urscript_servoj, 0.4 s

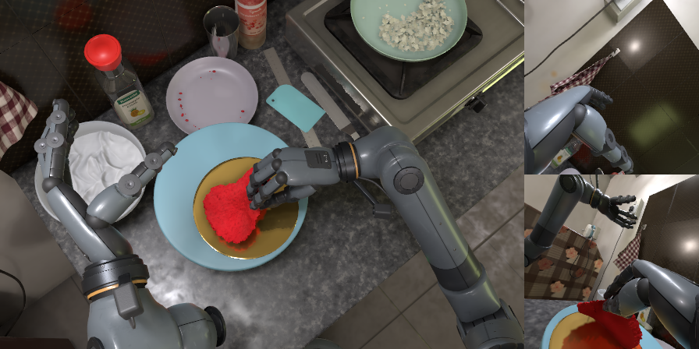R joints -5 24 15 130 96 -70 -29, 470 -165 163, 18 73 -66, 52 50 69, 0, tips 17 36 125, 24 52 125, 6 52 126, -13 47 121. L joints 45 13 -30 127 -7 -74 123, 558 -36 467, 53 -85 -1, -85 -53 -5, 96, tips 17 13 122, 29 -106 124, 6 -107 125, -18 -107 121. Torso joints 588. Camera 297 -28 977, 24 -20 -95, -62 -79 1
servoj([-0.0823, 0.4168, 0.2670, 2.2753, 1.6690, -1.2157, -0.4994]) # right
rq_move(255) # right
set_thumb([0.017, 0.036, 0.125]) # right
set_index([0.024, 0.052, 0.125]) # right
set_middle([0.006, 0.052, 0.126]) # right
set_ring([-0.013, 0.047, 0.121]) # right
servoj([0.7894, 0.2322, -0.5151, 2.2144, -0.1175, -1.2878, 2.1421]) # left
rq_move(0) # left
set_thumb([0.017, 0.013, 0.122]) # left
set_index([0.029, -0.106, 0.124]) # left
set_middle([0.006, -0.107, 0.125]) # left
set_ring([-0.018, -0.107, 0.121]) # left
set_torso([0.588])

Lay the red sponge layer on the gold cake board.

servoj([-0.1679, 0.3893, 0.2862, 2.2541, 1.7124, -1.2422, -0.6141]) # right
set_thumb([0.017, 0.045, 0.122]) # right
set_index([0.024, 0.048, 0.123]) # right
set_middle([0.006, 0.046, 0.124]) # right
set_ring([-0.012, 0.048, 0.121]) # right
